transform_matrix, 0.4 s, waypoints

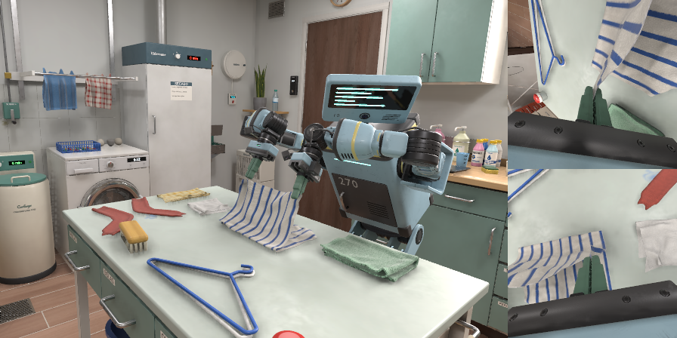R 601 -122 1029, 54 0 -84, 0 -100 1, 1. L 612 112 1009, 57 17 -80, -82 1 -58, 2. Base. Camera 1402 835 1300, -64 -74 -20, -76 65 3
right matrix: 0.845 0.002 0.535 0.601 0.005 -1.000 -0.005 -0.122 0.535 0.007 -0.845 1.029; gripper: 0.001
left matrix: 0.096 -0.815 0.571 0.612 -0.985 0.005 0.173 0.112 -0.145 -0.579 -0.802 1.009; gripper: 0.002
base: 0.000 0.000 0.000

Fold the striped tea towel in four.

right matrix: 0.840 0.002 0.543 0.576 0.006 -1.000 -0.006 -0.121 0.543 0.008 -0.840 1.003; gripper: 0.003
left matrix: 0.095 -0.801 0.591 0.589 -0.986 0.005 0.166 0.113 -0.136 -0.598 -0.790 0.986; gripper: 0.000
